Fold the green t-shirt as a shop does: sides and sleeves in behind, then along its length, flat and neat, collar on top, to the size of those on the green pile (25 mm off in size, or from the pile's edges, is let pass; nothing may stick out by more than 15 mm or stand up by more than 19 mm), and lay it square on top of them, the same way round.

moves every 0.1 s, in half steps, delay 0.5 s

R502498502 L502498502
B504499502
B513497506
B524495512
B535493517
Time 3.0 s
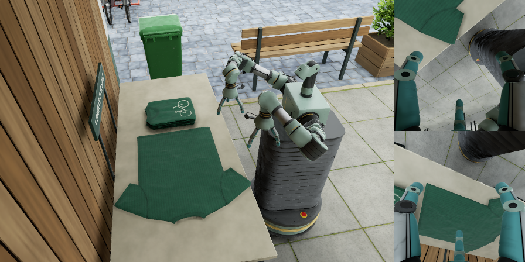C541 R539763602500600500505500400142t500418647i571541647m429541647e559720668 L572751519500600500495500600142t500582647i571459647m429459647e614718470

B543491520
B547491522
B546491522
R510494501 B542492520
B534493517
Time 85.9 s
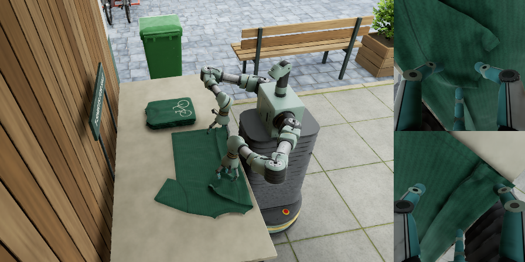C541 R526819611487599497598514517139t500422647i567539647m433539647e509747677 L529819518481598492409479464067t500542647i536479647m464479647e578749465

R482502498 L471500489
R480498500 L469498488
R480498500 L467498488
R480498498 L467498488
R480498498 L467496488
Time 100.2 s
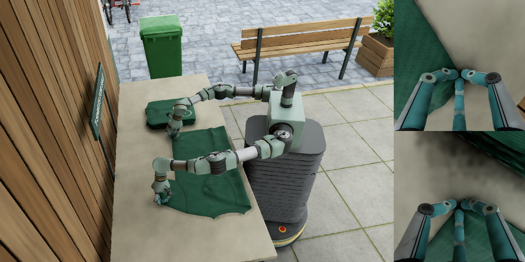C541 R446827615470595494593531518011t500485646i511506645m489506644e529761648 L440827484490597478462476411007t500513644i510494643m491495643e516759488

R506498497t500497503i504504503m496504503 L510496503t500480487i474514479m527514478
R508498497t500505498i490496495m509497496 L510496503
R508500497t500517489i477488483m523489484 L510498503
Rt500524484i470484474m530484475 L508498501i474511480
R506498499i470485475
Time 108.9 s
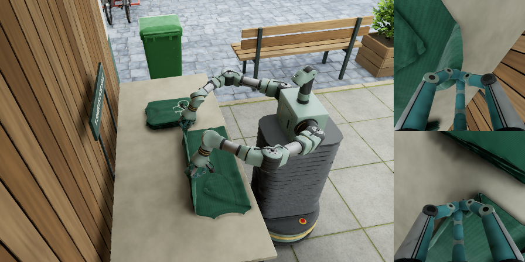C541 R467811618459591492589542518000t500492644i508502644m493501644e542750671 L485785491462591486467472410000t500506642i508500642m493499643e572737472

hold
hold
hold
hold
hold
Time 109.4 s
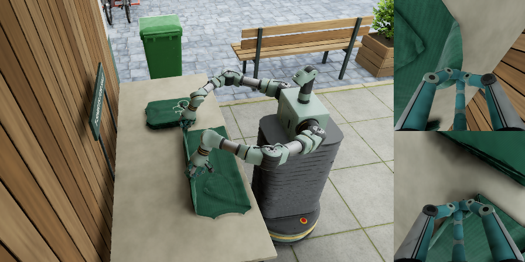C541 R466811619459591492589542517000t500492644i508502644m493501644e543751671 L484785492462591486466472410000t500506642i508500642m493499643e572738475

R506500501500500502500 L512502503500500502500
R510500503500500504500 L522506504502500504500
R514502504499500506500 L532510506501500506500
R518502504499500506500 L538512506501502506500
R518504504499500508500 L543516507501502508500
R520506504497500508500 L545520507503502508500
R522508504497500508500 L547526509503502508500
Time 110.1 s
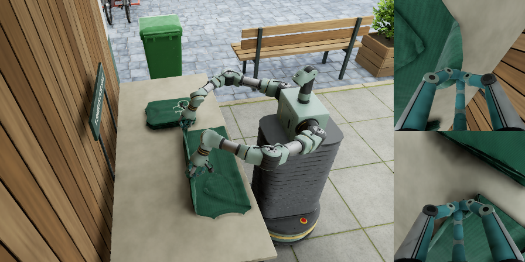C541 R466811619459591492589542517000t500492644i508502644m493501644e543751671 L484785492461591486466472410000t500506642i508500642m493499643e573738475

R521510506497502510500 L549528510503500508500m527513478
R522510504499500512500 L551532510503500508500
R523512507499500512500 L551536510503502510500
R523514507499500512500 L551542510503502510500
R524514505497500512500 L551546510501502510500
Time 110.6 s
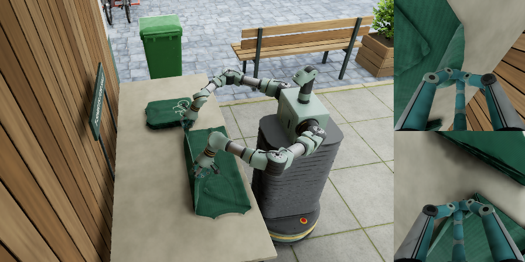C541 R469812619455589492587546517000t500492644i508502644m493501644e544751675 L491788494457589487467471410000t500506642i508500642m493499643e578740468

R524516505497500512500 L551548510501502510500
R524516505497500512500 L553550508503500510500
R523516507496500514500 L551550508503500510500
R524516505496500514500 L551548510501500508500
R524516505499500512500 L551546510501502508500
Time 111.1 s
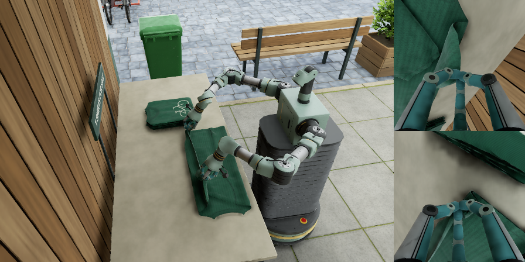C541 R473815620448585491584552516000t500492644i508502644m493501644e547754681 L500795495451587489468471410000t500506642i508500642m493499643e585745460

R522514504499500510500 L549544510499502506500
R520514504499500510500 L547544509499500506500
R520512504497500510500 L545542507
R518512504497500510500 L543540507500500504500
R518510504497500508500 L542536507500500504500e515518492
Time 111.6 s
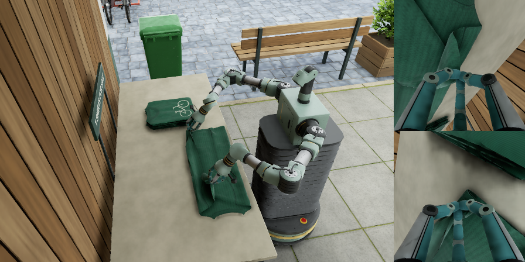C541 R477818621441580489579560515000t500492644i508502644m493501644e550757686 L509805497445583490470470410000t500506642i508500642m493499643e592752454

R516508504499500508500 L538534506499500506500e513516491
R516510504499500508500 L535530508
R514508504 L531526508500500504500
R512506503499500506500 L528524505
L520516504500500502500
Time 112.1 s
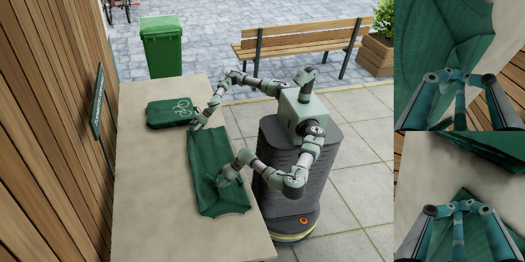C541 R480821622436576488574565514000t500492644i508502644m493501644e552761689 L518814498442581490471468410000t500506642i508500642m493499643e597758450

hold
hold
L502498500
hold
R502498500
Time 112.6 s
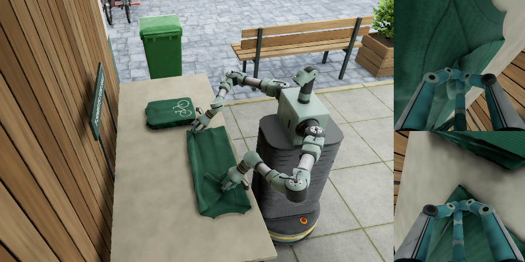C541 R482823622432573487571569514000t500492644i508502644m493501644e553763691 L525820499440579490472467410000t500506642i508500642m493499643e600761449

hold
hold
R500498500 L500496500
hold
L500498500
L500498500
R502498500
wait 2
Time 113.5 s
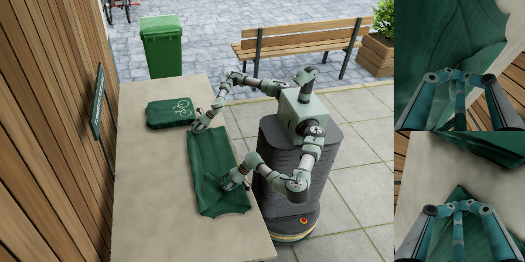C541 R483823622432572487571569514000t500492644i508502644m493501644e553764691 L526821499440579490472467410000t500506642i508500642m493499643e600762449

L506498501
R504500500 L510500501
R506500501 L512500501
Ri471486476 L512500503t500484489i475510482m525512480
R506498501t500516490i477489484m522491485 L512498503t500486491i478508485m523510483
R506498503t500503498i492498496m507500497 L510498503t500487492i479508486m522510485
R508496503t500494502i504505502m496506503 L510498501t500492495i485505491m516506490
R508496503t500491502i507506502m493508503 L508498501t500504501i497498500m503499499
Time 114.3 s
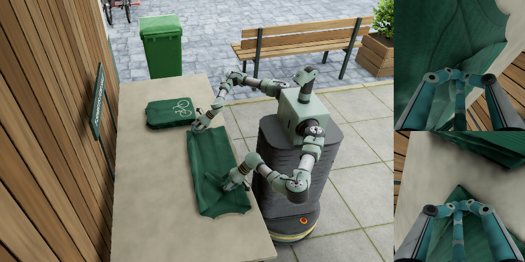C541 R483824622432572487571569514000t500492644i508502644m493501644e553764691 L526822499440579490472467410000t500506642i508500642m493499643e601762448

R508494501t500488503i509508502m491509503 L508496501t500511504i506493504m493493503
R508494501t500494501i506504501m494505501 L508496501t500511504i508492504m491492503
R510494501t500495500i505503500m495504500 L508494503t500511503i510491503m489492503
R510494503m496503500 L508494503t500505501i505495501m494496501
R510494503t500495500i505503500m495503500 L508494503t500506500i506496500m494497500
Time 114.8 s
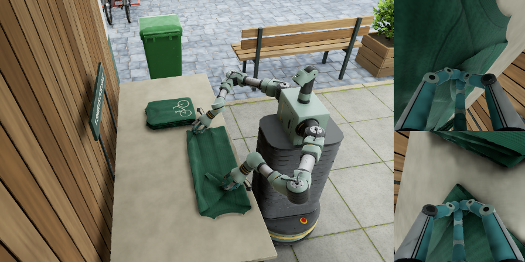C541 R484824622432572487571569514004t500490645i509504645m491503645e554764691 L528822500440579490472467410000t500506643i509499643m493498644e601762448

R510494503 L508494501t500503500i503498500m497499500
R512494503498502498500t500495500i505503500m496502500 L508492501t500506500i505497500m495498500
R512492501498502496500m496502500 L508490501498502498500t500504500i503498500m497498500
R514486502499504492500t500497500i503502500 L508486503497504494500t500504500i504498500m496498500
R516480502499506490500t500497500i503502500m497502500e494476495 L508482503497506488500t500503500m497498500
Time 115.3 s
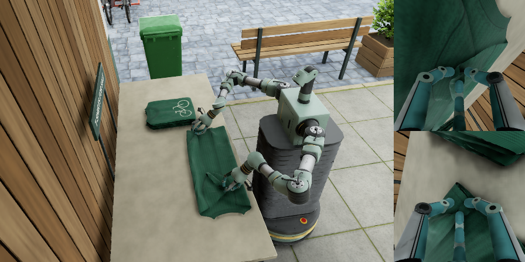C541 R485823623432572487571569514025t500479647i517510646m482511646e554764692 L529822500440579490472467410024t500520647i517490647m483490647e602762448

R516474502498506486500 L510474503498508486500t500503500i503499500
R518470502498508486500t500497500i503502500m497501500 L510468503498508484500t500503500i503499500m497498500
R518466502498508484500 L508464505498508484500i502499500
R520464502498508484500t500497500i502501500m497501500 L506462505498508484500t500502500i502498500m498498500
R518464500498510480500 L503462506498510482500t500502500
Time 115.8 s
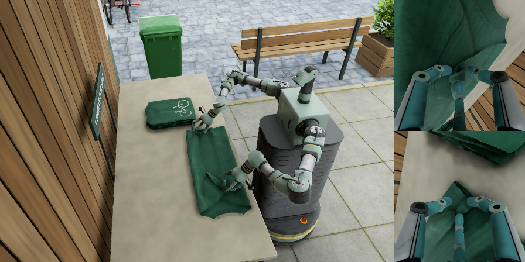C541 R487822623433574488573568512037t500473647i523513646m477514646e555763693 L530820500441580490470467411037t500527647i523487647m477487647e602761448

R516464500499512476500t500498500i502501500m498501500 L502462504498514480500t500503500i502499500m498499500
R517462496499514474500 L497462506498516478500t500502500i502499500
R517460492499516470500t500498500i503501500m498501500 L495462508498516478500t500502500i502499500m497499500e478462516
R517458488499516470500t500498500m498501500 L493462509497516477500i502499500m498499500
R517456488499516470500t500497500i502501500m498502500 L491462511497518475500t500502500i502499500m498499500
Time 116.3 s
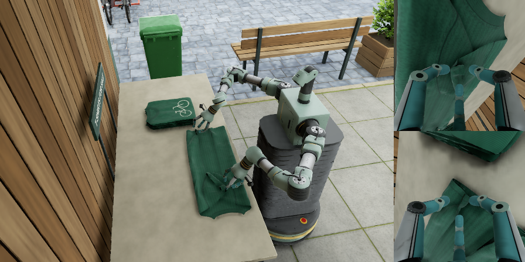C541 R490817623441580490580560507045t500469647i526515646m474515646e554757692 L531815501449586492462469413045t500530647i526485647m474485647e601756448

R518456484497516470500 L489460511497518475500
R518454484497516470500t500498500i502502500m498501500 L487458513499518476500t500503500i502499500m498499500
R518452480497516470500i502501500m498501500 L484458514499516476500i502499500
R519450478499516470500t500498500i502502500m497501500 L482456516499516476500t500503500i503499500m497499500
R519448476499516470500t500498500i502501500m498501500 L480456516499518476500i502499500m498499500
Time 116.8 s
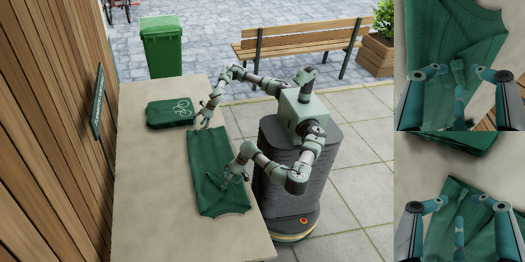C541 R494810622456590494590544498051t500467647i529517646m471516647e552750689 L531808502462592495449474418051t500533647i529483647m471483647e598750450

R517450476499514470500 L480456516498518478500
R514462481498510478500 L487468513
L493480507499506492500
L500490504
hold
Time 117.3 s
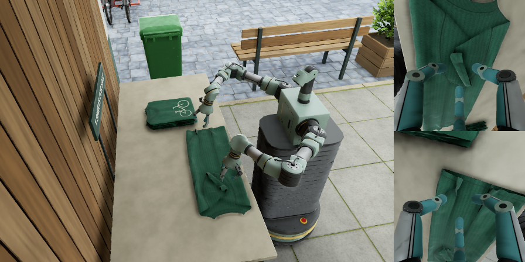C541 R497801619475597497596525488057t500464647i532518646m468518647e549743682 L528801504478597497436483425057t500537647i532482647m468482647e592743456

hold
hold
R492500503502508496500t500501500i499500500m501500500 L490500503502512498500t500501500i501499500m499499500
R481504504503516490500i499500500 L477502503505526494500t500502500i502499500m498498500
R473508505504522486500t500505499i495497499m506497499 L469506507507536493500
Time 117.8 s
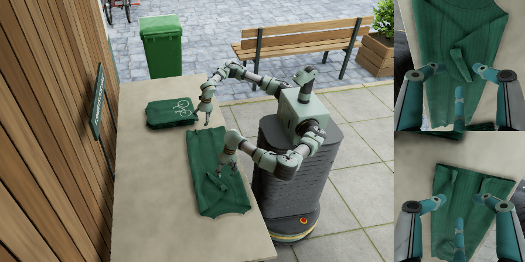C541 R499796616486599497598513482059t500463647i533519646m467519647e547739676 L526796506486599498430488430059t500538647i533481647m467482647e587738461

R469510505504524486500t500502500i498498500m502498500 L467508506507538493500t500503500i503498500m498499500
R469512505506526487500t500506499i494496499m506496499 L467510508507540493500i502499500m498499500
R473512505506526487500t500501500i499499500m500500501 L469510507509540493500t500503500i502498500m498499500
R475514503506526485500t500503499i496498499m504498499 L471512507509540493500m498499500
R475514503506526485500t500499500i500500501m500500501 L473514507509540493500t500502500i502499500m497499500
R477516503506526485500t500500501 L475516507507540493500i502499500m498499500
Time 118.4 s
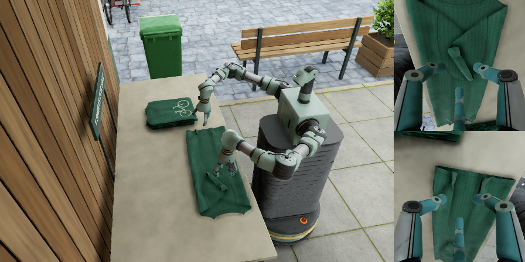C541 R497797616490600499597509476056t500464647i531518646m469518647e546739673 L523797507488599501423491437062t500539647i534481647m466480647e585738462

R479516504506526487500t500498501 L475518507507540493500t500502500i503499500m497499500
R481518504504524486500t500503500i496498499m505497499 L477518505507540493500m498499500
R483520504504524486500t500501500i499500500m501499500 L479518506507540493500t500503500i503499500m498498500
R483520504506524487500t500504499i495497499m505497498 L481518506507540495500i502499500
R485520504506526487500t500500501i501500500m501500500 L483520508509540495500t500503500i502498500m498498500
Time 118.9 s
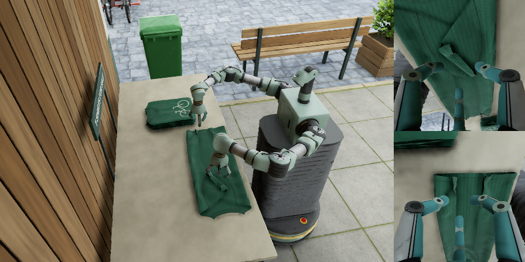C541 R491800617501600504592501460046t500468646i527515646m473515646e542740664 L517799508495600509409499460068t500543647i536479647m464479647e580740466

R488522503506526485500t500503499i496498499m504498499 L487522507509540493500m498499500
R492524503506526485500t500502501i500500501m499501501 L489522507509540493500t500502500i502499500m497499500
R494524503506526485500t500504499i496498499m503498499 L489522505507540493500i502499500
R496524504506524487500t500502501i500500501m499500501 L491522505507540493500t500502500i503499500m498499500
R498522504503522488500t500501500 L495522506507536493500t500502500i502499500
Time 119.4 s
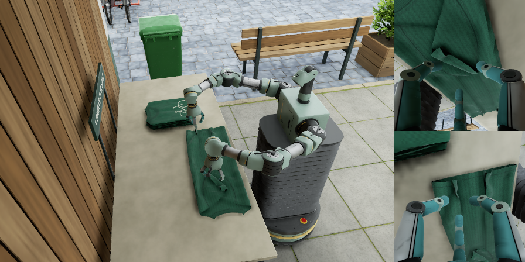C541 R487804618512599506583493445043t500469646i525515646m475514646e539742655 L512803510504599514401505486075t500546647i540477647m461477647e574742471

R500520504503520488500 L497518506507532495500
R504518502503518490500e499564387 L500516504504528496500
R506518499e503558406 L502518504502520496500
R508520497502508498500e502542446 L502524502502514498500
R512524501e502526486 L504528504
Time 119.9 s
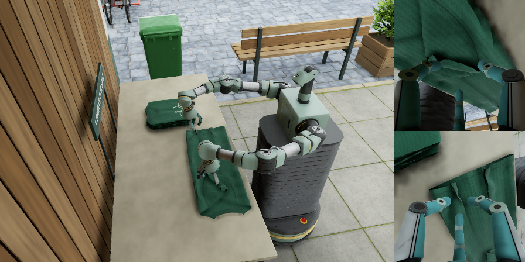C541 R485809618523597507571487431036t500473646i523513646m478513646e537748642 L510808510513598517401511514081t500548647i542476647m458476647e569745477

R514528504e499516508 L503530506
R513534506e498514520 L505534507
R516536504e497512526 L505536507
R516538504e496512532 L508538505
R518536504e496512532 L509538505
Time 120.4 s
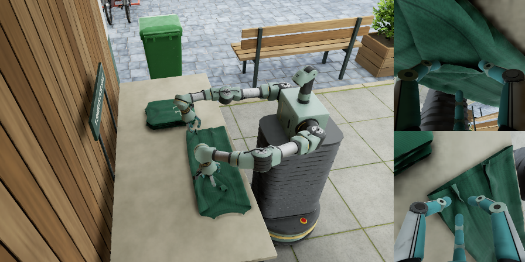C541 R484813618530595505562485423038t500473647i524514647m476513647e536757626 L509813511519597517406513531083t500550647i543475647m457475647e566747481

R520528504 L515528508
R524516505 L523514513
R525506507 L526504517
R526502505 L528500517
R526500505 L528498519
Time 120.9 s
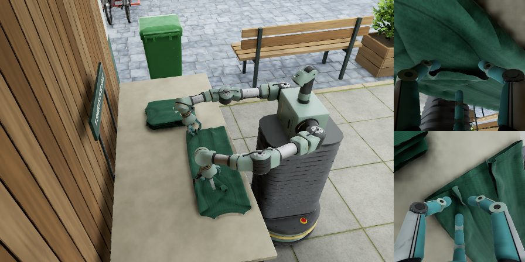C541 R485820618530595506561485423038t500473647i524514647m476513647e536758631 L509820512519597517406513533083t500550647i543475647m457475647e565751481

R524500505 L528498519
R522500504 L528498519
R522500504 L530498518
R522500504 L530496519
R524500505 L530496519
